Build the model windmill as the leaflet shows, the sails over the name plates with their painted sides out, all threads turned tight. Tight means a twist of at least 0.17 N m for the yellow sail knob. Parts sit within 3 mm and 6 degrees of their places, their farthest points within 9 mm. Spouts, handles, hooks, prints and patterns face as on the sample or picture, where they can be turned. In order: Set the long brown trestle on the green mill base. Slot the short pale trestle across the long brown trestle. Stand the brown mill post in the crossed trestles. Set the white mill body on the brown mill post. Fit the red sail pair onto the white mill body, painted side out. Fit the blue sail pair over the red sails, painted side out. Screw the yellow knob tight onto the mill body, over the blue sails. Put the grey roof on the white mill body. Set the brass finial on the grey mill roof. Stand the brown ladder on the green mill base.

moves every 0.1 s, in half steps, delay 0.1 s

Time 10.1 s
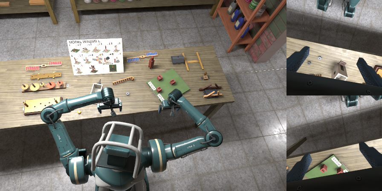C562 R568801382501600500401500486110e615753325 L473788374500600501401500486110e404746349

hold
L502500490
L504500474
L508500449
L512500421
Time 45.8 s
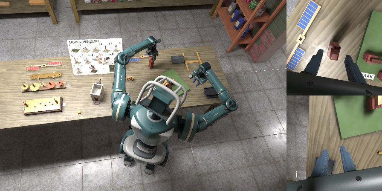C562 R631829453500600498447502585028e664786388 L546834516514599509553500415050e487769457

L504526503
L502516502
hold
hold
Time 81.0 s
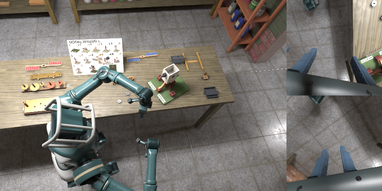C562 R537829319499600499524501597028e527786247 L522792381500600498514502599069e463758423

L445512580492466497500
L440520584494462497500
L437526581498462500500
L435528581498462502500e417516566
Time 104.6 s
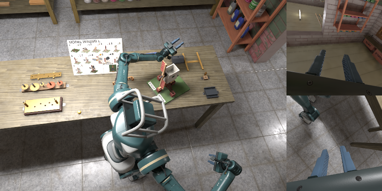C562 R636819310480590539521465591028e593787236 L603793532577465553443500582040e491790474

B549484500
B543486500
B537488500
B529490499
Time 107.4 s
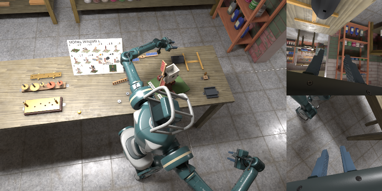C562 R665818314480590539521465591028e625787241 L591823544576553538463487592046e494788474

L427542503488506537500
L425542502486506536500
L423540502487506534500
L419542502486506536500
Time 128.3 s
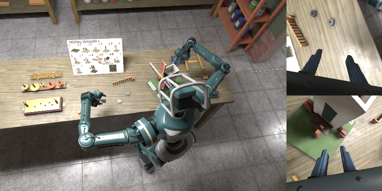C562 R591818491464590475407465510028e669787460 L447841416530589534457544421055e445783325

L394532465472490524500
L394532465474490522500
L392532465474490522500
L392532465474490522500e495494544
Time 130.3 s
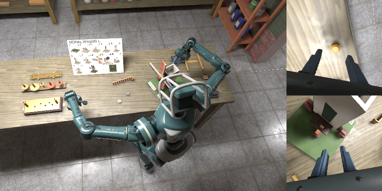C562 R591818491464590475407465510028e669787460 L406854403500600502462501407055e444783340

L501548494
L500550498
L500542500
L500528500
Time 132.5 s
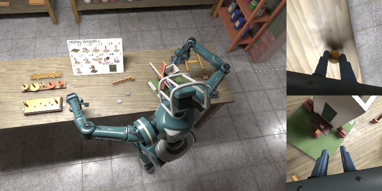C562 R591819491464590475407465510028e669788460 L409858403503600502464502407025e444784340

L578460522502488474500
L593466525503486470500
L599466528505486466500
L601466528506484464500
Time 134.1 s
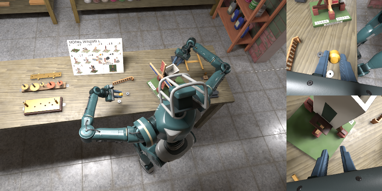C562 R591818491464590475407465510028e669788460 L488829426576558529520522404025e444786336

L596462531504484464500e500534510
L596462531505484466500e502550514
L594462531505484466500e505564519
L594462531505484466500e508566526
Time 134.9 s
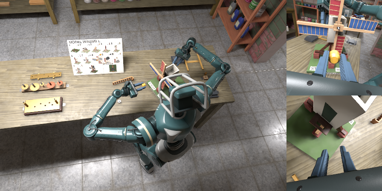C562 R591818491464590475407465510028e669788460 L529812439585514550549509413025e447807346

L574478532503490480500
L564486528502494486500
L543492523501496492500
L526498516
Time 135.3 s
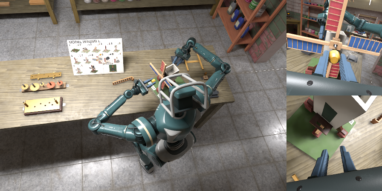C562 R591818491464590475407465510028e669788460 L547807446582498557557502418025e452814360

L511500508
hold
L500500500
hold
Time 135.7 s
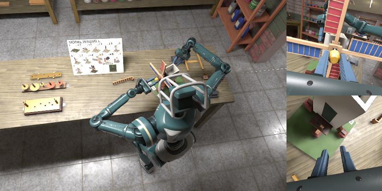C562 R591818491464590475407465510028e669788460 L549806447582497557557502418025e452813362

hold
L504498501
L510498504500502500500
L511498506
L509500505
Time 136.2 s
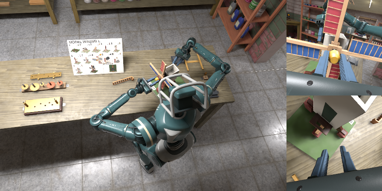C562 R591818491464590475407465510028e669788460 L550806448582497557557502418025e453812363

L511500508
L513500510
L513500508
L509500505
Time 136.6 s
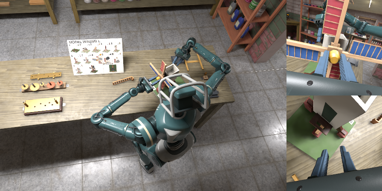C562 R591818491464590475407465510028e669788460 L553806450582497557557502418025e454812366

hold
hold
hold
hold
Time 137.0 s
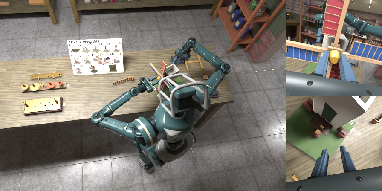C562 R591818491464590475407465510028e669788460 L554806450582497557557502418025e454811368

hold
L502500500500500500505
L502500502
L504500503
L506500503
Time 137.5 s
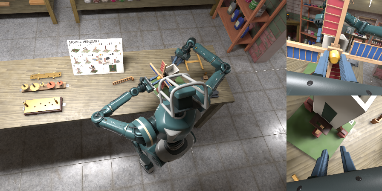C562 R591818491464590475407465510028e669788460 L554806450582497557557502418025e454811368

L506500503
L504500503505500505500
L502500502536498526500
L502500502572498548500
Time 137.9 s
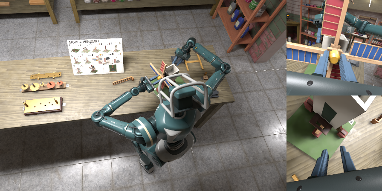C562 R591818491464590475407465510028e669788460 L555806451582497557557508418025e454811369

L502500500588498558500
L502500500593498563500
L502500500591498563500
L502500500591500563500e513534496
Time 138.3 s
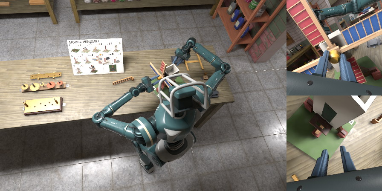C562 R591818491464590475407465510028e669788460 L555806451582497557534582454025e456816368

L502500500592500561500
L502500500594498561500
L500500500592498561500e515530494
L502500500591498563500
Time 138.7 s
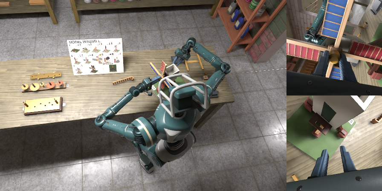C562 R591818491464590475407465510028e669788460 L555806450583497556491598518025e459824367

L502500502591498563500
L500502500592498561500
L500502500592498561500e509518497
L500500500591498563500
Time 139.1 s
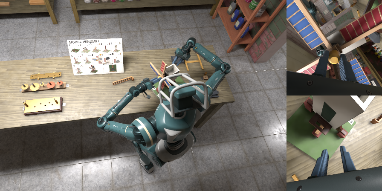C562 R591818491464590475407465510028e669787460 L555806451582497557457561566025e462828366

L500500502591498563500
L500500502593498563500
L500502500593498563500e504506499
L500500500591498563500
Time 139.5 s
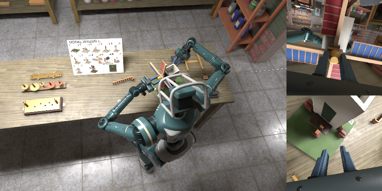C562 R591818491464590475407465510028e669788460 L555806451582497557445474579025e464831366

L500500502591498563500
L500500502593498565500e504504499
L500502500591496563500
L500502500591498563500
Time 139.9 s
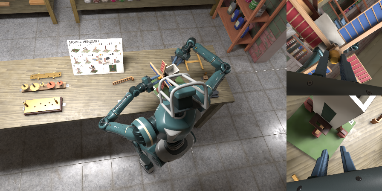C562 R591818491464590475407465510028e669788460 L555806451582498557467417545025e464832366

L500500500593498563500
L500500502586498560500e500502502
L500500500555498537500
L500500500520500513500
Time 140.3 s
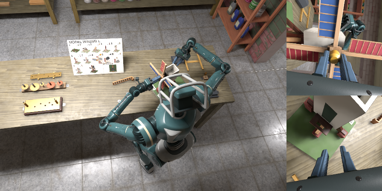C562 R591818491464590475407465510028e669788460 L555806451582497557509402482025e465834366

hold
hold
hold
hold
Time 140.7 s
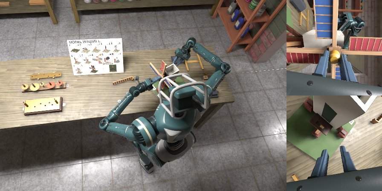C562 R591818491464590475407465510028e669788460 L555806451582497557510402481025e465834366

hold
hold
hold
hold
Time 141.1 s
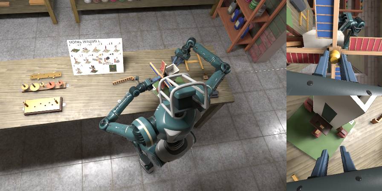C562 R591818491464590475407465510028e669788460 L555806451582497557510402481025e465834366

L500500500500500500521
hold
hold
hold
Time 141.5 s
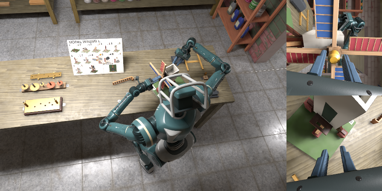C562 R591818491464590475407465510028e669788460 L555806451582497557510402481041e465834366

hold
hold
L500500500480500487500
L500500500445502463500
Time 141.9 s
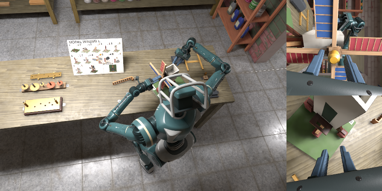C562 R591818491464590475407465510028e669788460 L555806451582497557506401486046e465834366

L500500500418502445500
L500502500408502439500e494490501
L500502500409502437500
L500500500407502437500
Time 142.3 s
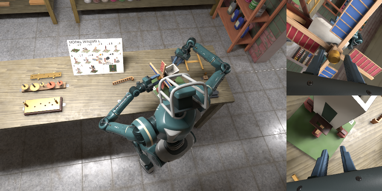C562 R591818491464590475407465510028e669788460 L555806451582498557471413539046e465833366

L500500500407502437500
L500500500407502437500
L500500500408502439500e491486503
L500500500408502439500
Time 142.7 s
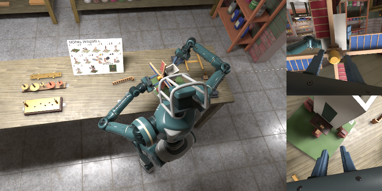C562 R591818491464590475407465510028e669787460 L555806451582498557444486581046e463831366

L500500500407502437500
L502500500407502437500
L500498500409502437500e489480504
L500498500409502437500
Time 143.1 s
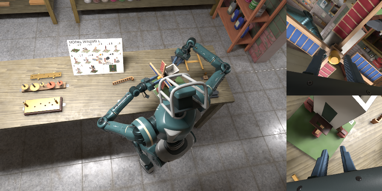C562 R591818491464590475407465510028e669787460 L555806451583498556457562565046e462828367

L500500500407502437500
L500500500407502437500
L500500500407502437500e485470506
L500500498407502437500
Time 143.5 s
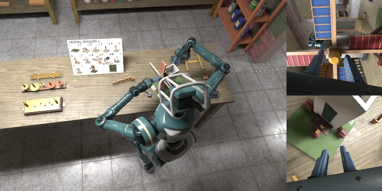C562 R591818491464590475407465510028e669787460 L555806451582497556492598516046e460824367

L500498500409502437500
L500500500409502437500e487466506
L500500500409504437500
L500500500408504439500
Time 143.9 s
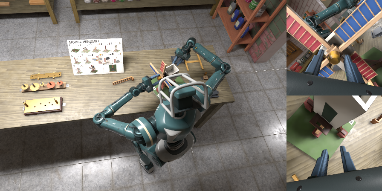C562 R591818491464590475407465510028e669788460 L555806451582497556536580452046e456817369

L500500500408502439500
L500500500407502437500
L500500500428502452500
L500502502465500476500
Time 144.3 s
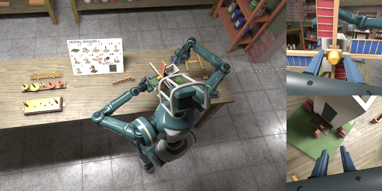C562 R591818491464590475407465510028e669788460 L555806451583497556556512418046e455812370

hold
L500500500500500500500
hold
hold
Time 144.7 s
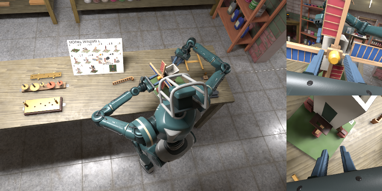C562 R591818491464590475407465510028e669788460 L555806451582497557557502418046e455811370

L498500498502500502500
L496502497504500503495
hold
hold
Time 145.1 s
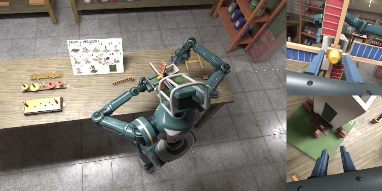C562 R591818491464590475407465510028e669788460 L555806451582497557557503418041e455811369

L500500500500500500495
hold
L500500500500500500495
hold
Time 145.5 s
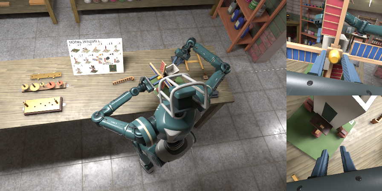C562 R591818491464590475407465510028e669788460 L555806451582497557557504418031e455811369

L500500500500500500495
hold
L500500500500500500495
hold
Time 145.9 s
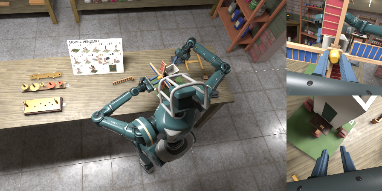C562 R591818491464590475407465510028e669788460 L555806451582497557557504418025e455811369

hold
L500500500505500505500
L500500500536500526495
L500500498571498550500
L500500498590498561500
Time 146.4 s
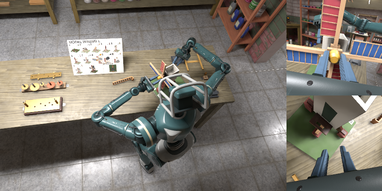C562 R591818491464590475407465510028e669788460 L555806451583497556555525420025e455812369

L500500498593500563500e507522495
L500500500591500563500
L500500500590498561500
L500500500592498561500
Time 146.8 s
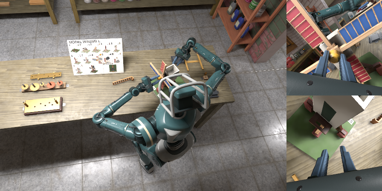C562 R591818491464590475407465510028e669787460 L555806451583498556528588462025e457818368

L500500500591498563500
L500502500591498563500
L500502500591498563500e513526496
L500502500589498563500
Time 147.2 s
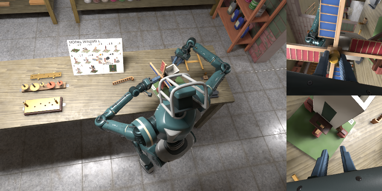C562 R591818491464590475407465510028e669787460 L555806450582497557484595528025e460826366

L500502500589498563500
L500502500591498565500
L500502500591498565500
L500502502591498565500
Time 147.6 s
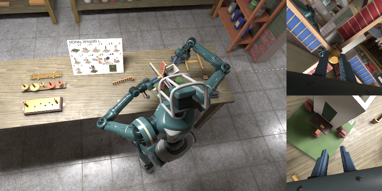C562 R591818491464590475407465510028e669788460 L555806450582498557452551571025e462829366

L500502500591500563500
L500500500591500563500e502504500
L500500502591498563500
L500500502593498565500
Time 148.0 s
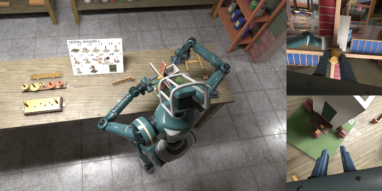C562 R591818491464590475407465510028e669788460 L555806450582498557447463576025e463831366

L500500500593498563500e502502498
L498500500591498563500
L498500500591498563500
L500500500591498563500
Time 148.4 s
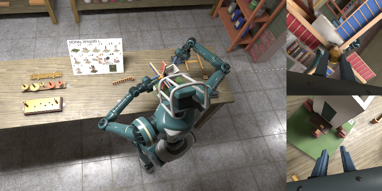C562 R591818491464590475407465510028e669787460 L554806451582498557477407529025e464832365

L500500500588498560500
L500500500555498539500e498496502
L500500500520500515500
hold
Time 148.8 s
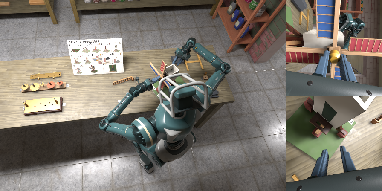C562 R591818491464590475407465510028e669788460 L555806451582497557511403480025e465833365

hold
hold
hold
hold
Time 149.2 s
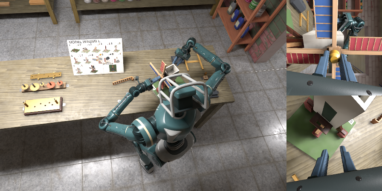C562 R591818491464590475407465510028e669788460 L555806451582497557511403480025e465833365

hold
hold
hold
L498500500500500502522
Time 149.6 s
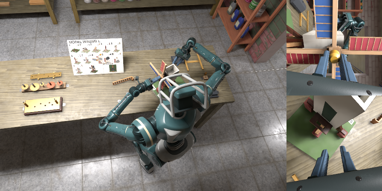C562 R591818491464590475407465510028e669788460 L555806451582497557511403480025e465833365

hold
L500500500500500500500
hold
hold
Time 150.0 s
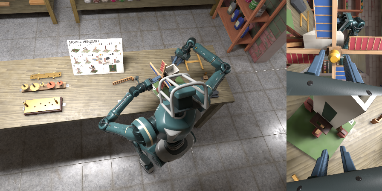C562 R591818491464590475407465510028e669788460 L554806451582498557512403480046e464833365

hold
L500500500485500492500
L500500500452500468500
L500502500421502445500
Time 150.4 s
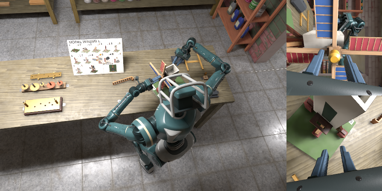C562 R591818491464590475407465510028e669788460 L555806451582498557506401488047e464832365

L500502500409502437500
L500500500409502437500e494490501
L500500500409502437500
L500500500409502437500
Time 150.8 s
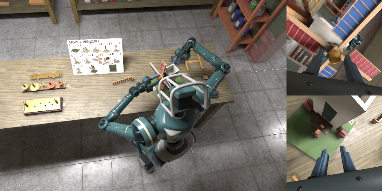C562 R591818491464590475407465510028e669787460 L555806451582498557468415542047e464832365

L500500500407502437500
L500500500407502437500
L500500498407502437500
L500500498408502439500
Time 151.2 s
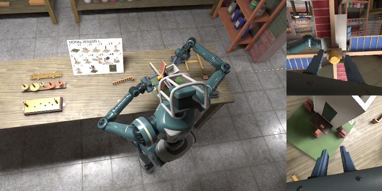C562 R591818491464590475407465510028e669787460 L555806451582498557443491582047e463830366

L500498500408502439500
L500498500409502437500
L500500500407500437500
L502500500407500437500e487480504
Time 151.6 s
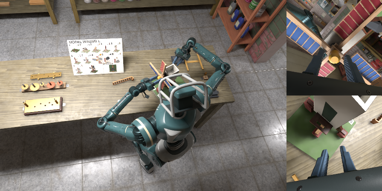C562 R591818491464590475407465510028e669787460 L555806450582498557459566563047e462828366

L502500500409502437500
L500500500409502437500e489480504
L500500500407502437500
L500498500409502437500e483468503
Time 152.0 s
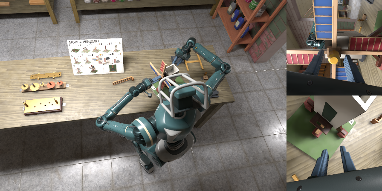C562 R591818491464590475407465510028e669788460 L555806451582498556494599512047e460825367

L500500500409502437500
L498500500407502437500
L500500500409502437500
L500500500408500439500
